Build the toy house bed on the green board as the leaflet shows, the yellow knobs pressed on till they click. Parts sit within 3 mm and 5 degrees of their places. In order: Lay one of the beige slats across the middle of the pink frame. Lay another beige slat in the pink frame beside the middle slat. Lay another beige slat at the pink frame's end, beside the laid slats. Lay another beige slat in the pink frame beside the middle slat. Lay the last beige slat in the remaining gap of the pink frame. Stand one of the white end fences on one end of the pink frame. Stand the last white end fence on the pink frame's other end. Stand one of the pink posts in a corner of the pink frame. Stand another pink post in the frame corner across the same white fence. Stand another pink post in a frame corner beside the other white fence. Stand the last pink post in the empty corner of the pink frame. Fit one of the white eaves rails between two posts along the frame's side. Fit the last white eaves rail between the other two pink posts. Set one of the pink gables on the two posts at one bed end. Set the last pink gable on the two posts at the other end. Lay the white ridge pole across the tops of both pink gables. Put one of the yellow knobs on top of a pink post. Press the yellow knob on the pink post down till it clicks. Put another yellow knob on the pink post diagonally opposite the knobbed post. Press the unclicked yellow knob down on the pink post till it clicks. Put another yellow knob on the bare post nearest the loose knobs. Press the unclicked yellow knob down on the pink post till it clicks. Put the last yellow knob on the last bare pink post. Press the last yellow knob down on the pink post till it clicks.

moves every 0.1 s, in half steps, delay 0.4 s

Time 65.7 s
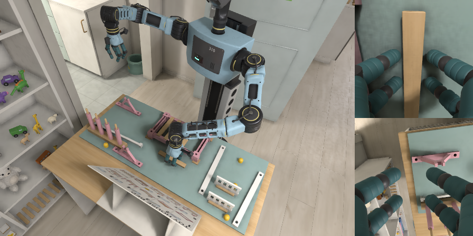C548 R425661503500600500580500440027t519478631i519521631m481521631r481478631e447632572 L506734392500600500451500413027t519522631i519478631m481478631r481521631e580657394

hold
Lm500504500
Lt500496500i500505500m500504500r500496500
Li500506499m500501500r500496500
Lt500489496i500520493m500518493r500482493
Lt500479489i500536480m500535480r500466481
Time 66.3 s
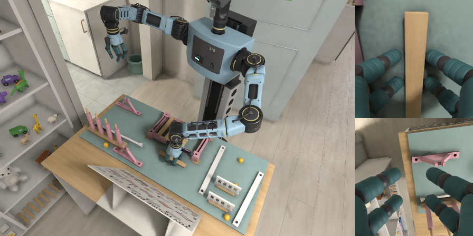C548 R426661503500600499580500440027t519478631i519521631m481521631r481478631e447632572 L506734392500600500451500413023t519519631i519479631m481481631r481519631e580657394

Lt500474485i500542472m500542471r500460472
L502498500t500477487i500539475m500539474r500463475
L504474502498496500500t500478488i500537476m500538475r500465476
L508448506498490500500t500479489i500537477m500537476r500465477
L521418519500470500500
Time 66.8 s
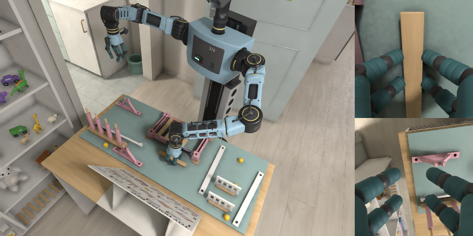C548 R425661503500600500580500440027t519478631i519521631m481521631r481478631e447632572 L506734392500600500451500413015t519514629i519483631m481483630r481515630e580657395

L535406535500448500500e541464486
L548418546500428500500i500538476m500538475e551464486
L556438554500418500500
L558460558502412500500
L559470560502410500500
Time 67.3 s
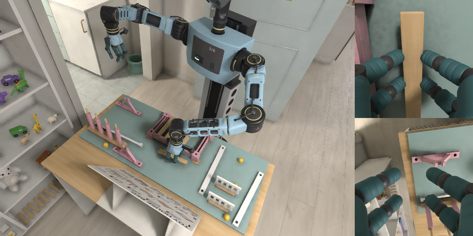C548 R425661503500600500580500440027t519478631i519521631m481521631r481478631e447632572 L508726394500600500459500409015t519514629i519483631m481483630r481515630e584653393

L561476560502408500500
L561478560502408500500
L561480560502408500500
L561486560504410500500
L560508558504410498500
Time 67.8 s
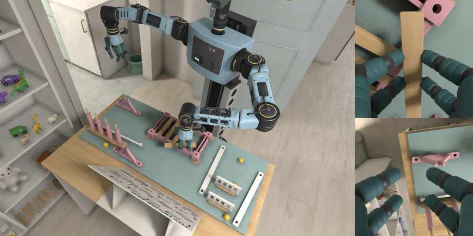C548 R425661503500600500580500440027t519478631i519521631m481521631r481478631e447632572 L520714406499600499523499403015t519514629i519483631m481483630r481515630e595650392

L556534554502416498500
L544558542502436498500e518518507
L527568527500462500500
L513552513502482500500
R502500500 L506530506
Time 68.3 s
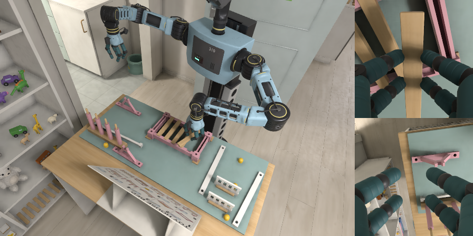C548 R426661503500600500580500440027t519478631i519521631m481521631r481478631e447632572 L530713417499600499573500431015t519514629i519483631m481483630r481515630e604651393

hold
hold
hold
L504500498500504502500
L506504496498506502500
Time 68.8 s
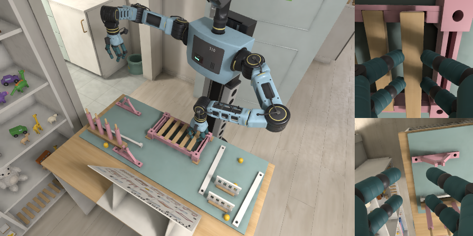C548 R425661503500600500580500440027t519478631i519521631m481521631r481478631e447632572 L535723421500600500587500450015t519514629i519483631m481483630r481515630e605654394

L506508496
L504510498
L502508500
L502506502
L502504500
L502504500
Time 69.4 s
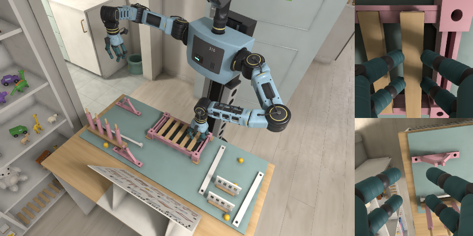C548 R426661503500600500580500440027t519478631i519521631m481521631r481478631e447632572 L535724420499600499585500448015t519514629i519483631m481483630r481515630e605654394

L502508500
L502512500
hold
hold
hold
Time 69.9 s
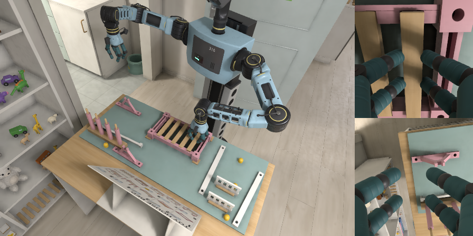C548 R426661503500600500580500440027t519478631i519521631m481521631r481478631e447632572 L535725420499600499585500448015t519514629i519483631m481483630r481515630e605654394

L502500502
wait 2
Lt500489496i500521491m500522490r500480491
Lt500499500i500499500m500499500r500499500
Lt500502500i500498500m500498500r500502500
Lt500503500i500497500m500497500r500503500
hold
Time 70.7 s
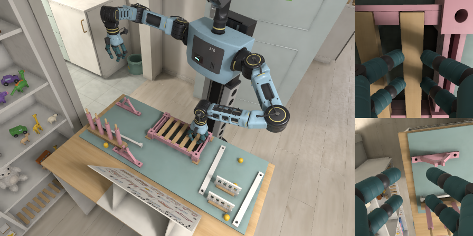C548 R425661503500600500580500440027t519478631i519521631m481521631r481478631e447632572 L535727420499600499585500448015t519514629i519483631m481483630r481515630e605655394

hold
hold
Lt500502500i500499500m500499500r500502500
L502484498500498500500t500503501r500503500
L504456492500496500500t500503501m500498500
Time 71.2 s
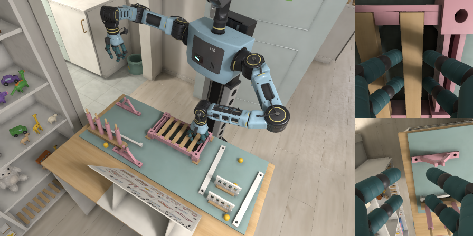C548 R425661503500600500580500440027t519478631i519521631m481521631r481478631e447632572 L535727420499600499585500448022t519518630i519479631m481480631r481519630e605655394

L509440468500482500500
L517442429500458500500
L521454391502436500500t500501500
L526468361502420500500
L530474347500412500500
L531478341500408500500
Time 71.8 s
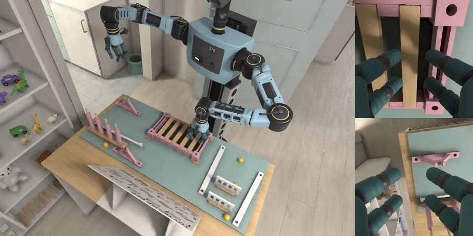C548 R425661503500600500580500440027t519478631i519521631m481521631r481478631e447632572 L536719416499600499590500456026t519521631i519479631m481478631r481521631e609651394

L531478341498406500500
L531480341498406500500
L531480341498406500500e490488494
L531480341498406500500
L530480347498410500500
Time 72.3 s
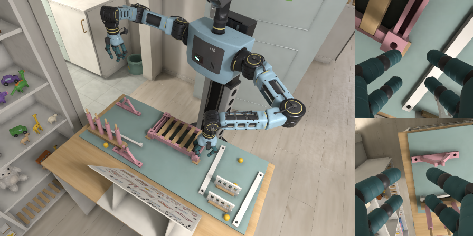C548 R426661503500600500580500440027t519478631i519521631m481521631r481478631e447632572 L542713382500600501598500522027t519522631i519478631m481478631r481521631e617647396

L528482357498418500500
L523494383498432500500
L516514413496448498500
L510526448496468498500
L505522474496484498500
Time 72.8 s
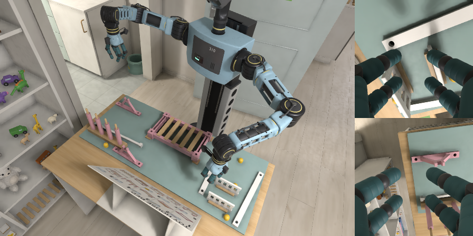C548 R426661502500600500580500440027t519478631i519521631m481521631r481478631e447632572 L548709351499600501566500575027t519522631i519478631m481478631r481521631e612646394

hold
L502502500
hold
hold
hold
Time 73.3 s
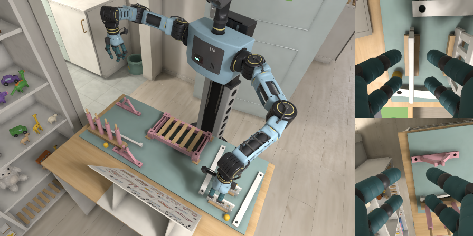C548 R426661502500600500580500440027t519478631i519521631m481521631r481478631e447632572 L550713341500600500550500587027t519522631i519478631m481478631r481521631e606647393

hold
L500500502
L498500502
hold
L500498502
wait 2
